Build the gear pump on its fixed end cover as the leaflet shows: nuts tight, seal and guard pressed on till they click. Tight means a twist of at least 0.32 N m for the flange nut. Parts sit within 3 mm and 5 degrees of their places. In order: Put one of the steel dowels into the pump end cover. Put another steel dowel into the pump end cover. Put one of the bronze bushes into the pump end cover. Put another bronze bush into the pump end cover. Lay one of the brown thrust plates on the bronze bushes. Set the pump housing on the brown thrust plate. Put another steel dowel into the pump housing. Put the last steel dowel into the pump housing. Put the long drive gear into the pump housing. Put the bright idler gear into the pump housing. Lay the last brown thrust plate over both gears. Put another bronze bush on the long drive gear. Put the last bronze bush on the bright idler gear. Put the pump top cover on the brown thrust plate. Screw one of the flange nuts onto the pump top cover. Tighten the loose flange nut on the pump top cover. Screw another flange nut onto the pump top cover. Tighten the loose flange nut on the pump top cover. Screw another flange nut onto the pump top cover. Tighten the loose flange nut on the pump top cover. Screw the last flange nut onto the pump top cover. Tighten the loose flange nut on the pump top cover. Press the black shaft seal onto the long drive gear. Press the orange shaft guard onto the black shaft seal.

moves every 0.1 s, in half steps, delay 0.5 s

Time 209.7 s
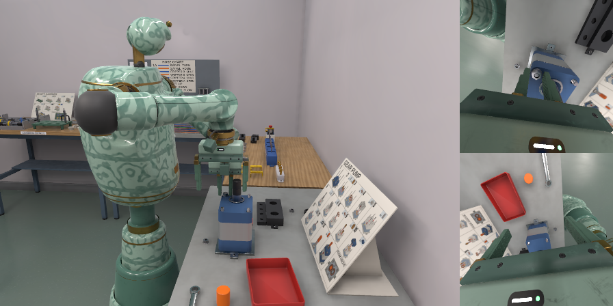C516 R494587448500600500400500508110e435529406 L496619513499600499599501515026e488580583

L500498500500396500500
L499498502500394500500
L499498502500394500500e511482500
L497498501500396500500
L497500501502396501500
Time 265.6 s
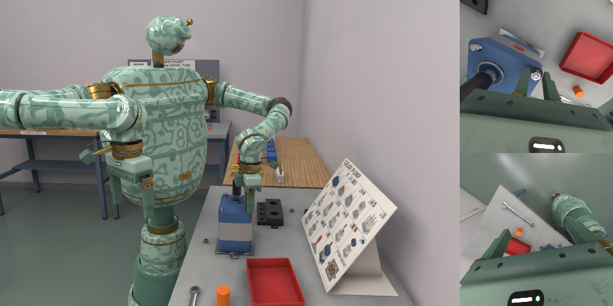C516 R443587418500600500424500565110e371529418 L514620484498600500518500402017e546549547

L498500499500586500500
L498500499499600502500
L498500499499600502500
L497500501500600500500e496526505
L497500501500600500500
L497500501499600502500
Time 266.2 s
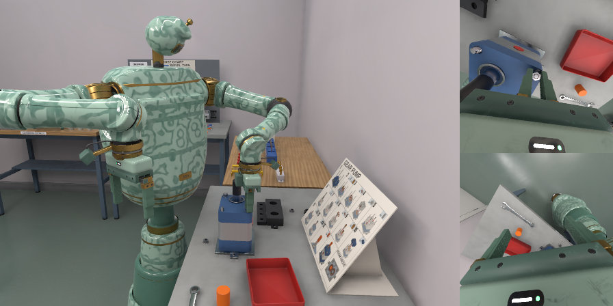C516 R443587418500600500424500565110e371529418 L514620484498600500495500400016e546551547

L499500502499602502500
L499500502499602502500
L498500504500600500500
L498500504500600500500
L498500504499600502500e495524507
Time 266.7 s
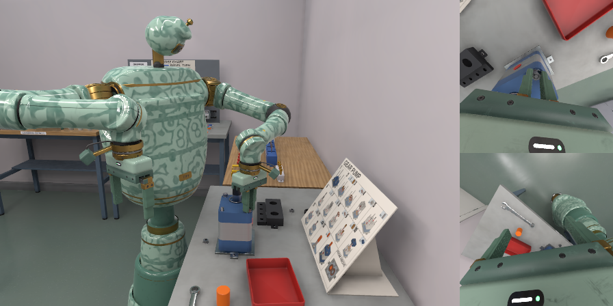C516 R443587418500600500424500565110e371529418 L514620483498600501415499447016e545556548

L499500502499600502500
L501500503500600500500
L501500503498600499500
L501500503500600500500
L501500503500600500500
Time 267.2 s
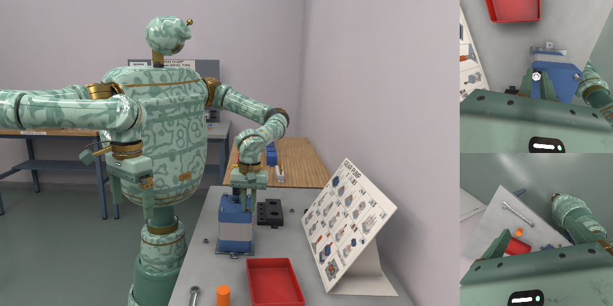C516 R443587418500600500424500565110e371529418 L514620483499600501408499539016e544561549

L501500503500602500500e491524505
L502500501500602500500
L502500501499600502500
L502500501499600502500
L500500500498600499500
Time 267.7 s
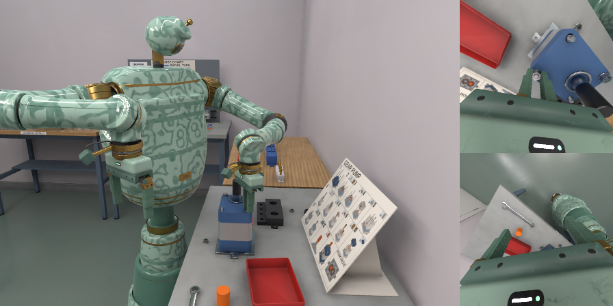C516 R443587418500600500424500565110e371529418 L514620484499600500480500598016e543566550

L500500500497600501500
L500500500497600501500e489522504
L501500498497592501500
L499500497500582500500
L498500499500568500500
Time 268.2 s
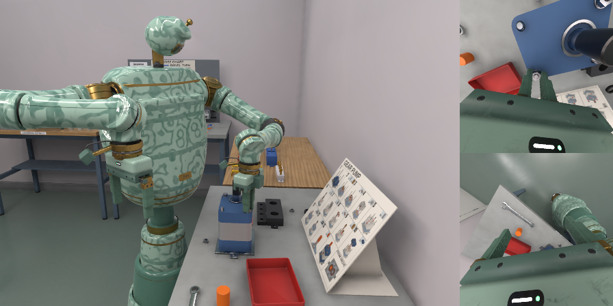C516 R443587418500600500424500565110e371529418 L514620484499600500569501572016e541570551

L498500499497554501500
L498500499497544501500
L498500499500536500500
L497500501500522500500
hold
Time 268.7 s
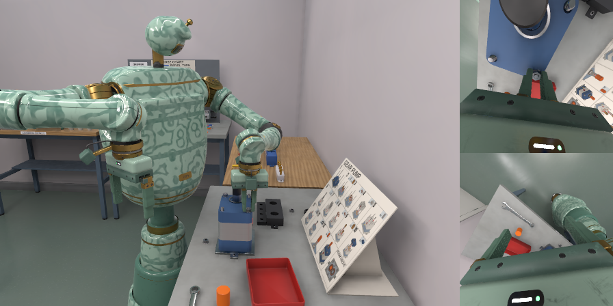C516 R443587418500600500424500565110e371529418 L515620484499600500600501497017e539574551

hold
hold
L499500502502502501510
L499500502502502501508
hold
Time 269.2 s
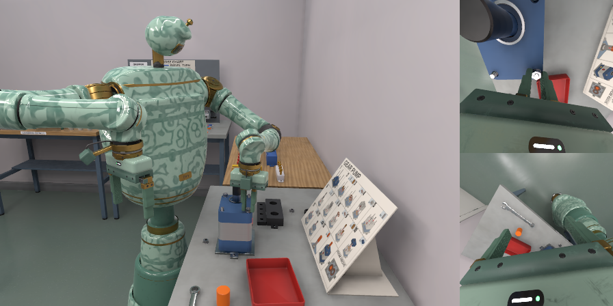C516 R443587418500600500424500565110e371529418 L515620483498600499595501468018e538575551

hold
L500490500
L501472503500496500500
L510456513498486499505
L522444531500470500500e533462525
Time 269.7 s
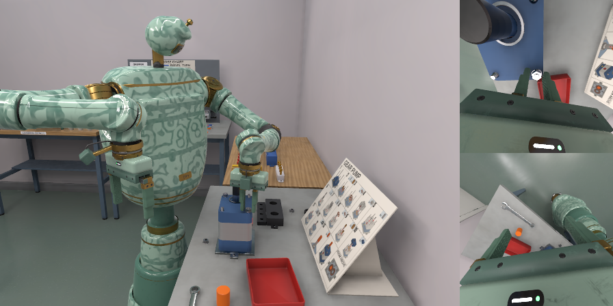C516 R443587418500600500424500565110e371529418 L514620484498600500594502467026e538575551

L534456547500452500500
L545484563500436500500
L551508574502426501500
L554522578502422501500
L553532575500422500500
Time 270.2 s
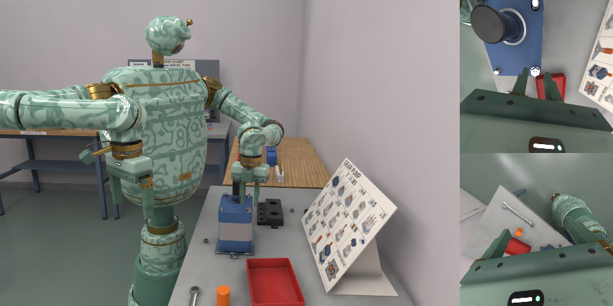C516 R443587418500600500424500565110e371529418 L517611487498600499598501478031e543569553

L552534577501424498500
L552532577503424499500
L552532577502424501500e497502584
L552532577502424501500
L552532577503424499500
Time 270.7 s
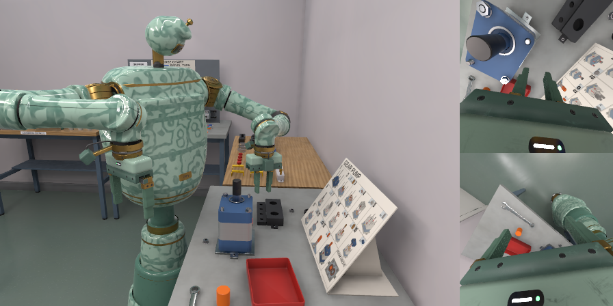C516 R443587418500600500424500565110e371529418 L530613506499600498589501545031e550565575

L553530575501424498500
L553532575500424500500
L552532577500424500500
L550534576500424500500
L550538571500428500500
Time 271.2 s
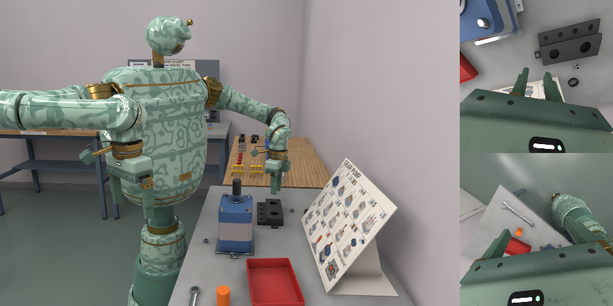C516 R443587418500600500424500565110e371529418 L545622527500600500536500593031e550565598

L544542565503436499500
L535548554503448499500
L525556539500462500500
L514552523498478499500
L506538511501490498500
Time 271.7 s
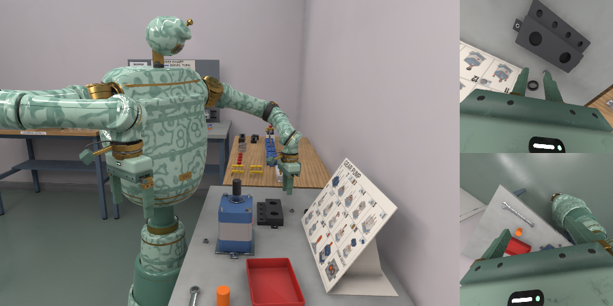C516 R443587418500600500424500565110e371529418 L559632547499600500465500594031e545561616

L500522504
hold
L500500500
hold
hold
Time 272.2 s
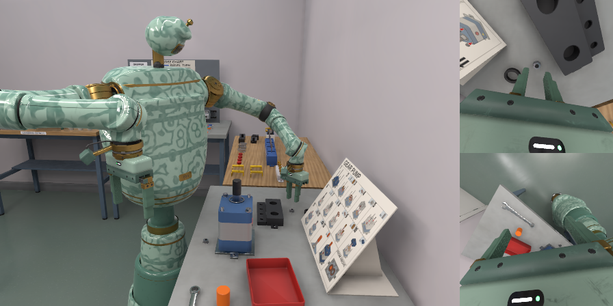C516 R443587418500600500424500565110e371529418 L565645556499600500437499578031e543563619

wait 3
L500510500
L500522500498498499500
L497534501
L497538501500498500500
L500530500500498500500
L500520500
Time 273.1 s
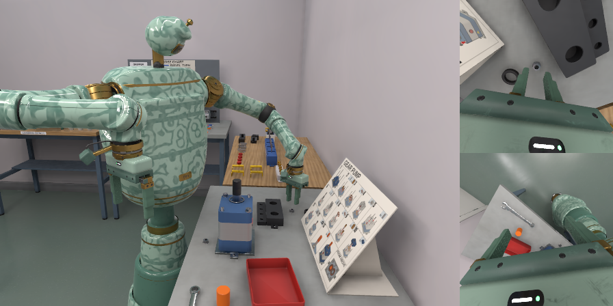C516 R443587418500600500424500565110e371529418 L565647556500600501437499578031e542564618

hold
L499502502
hold
L500500500500500500469
hold
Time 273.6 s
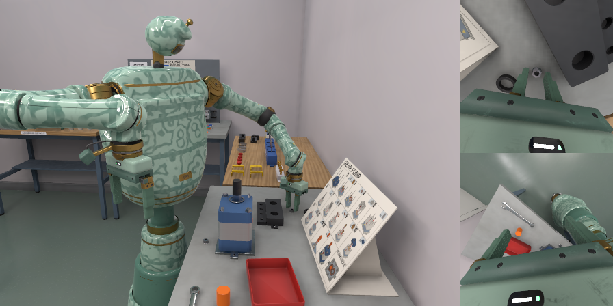C516 R443587418500600500424500565110e371529418 L565655556500600500435500576031e542568616

L500498500
hold
hold
hold
L498482499500498500500
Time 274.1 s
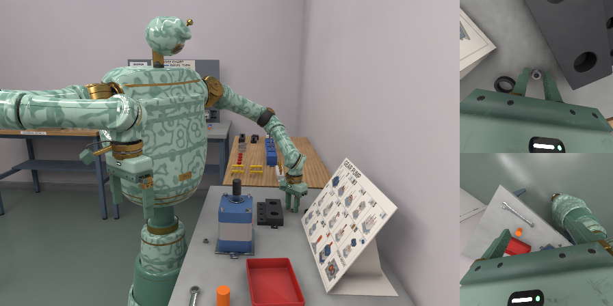C516 R443587418500600500424500565110e371529418 L565656556500600500436500576016e542568616

L493460495500494500500
L484436487500480500500
L472422475500466500500
L458422460500448500500
L445432450500434500500
L439444445501426503500
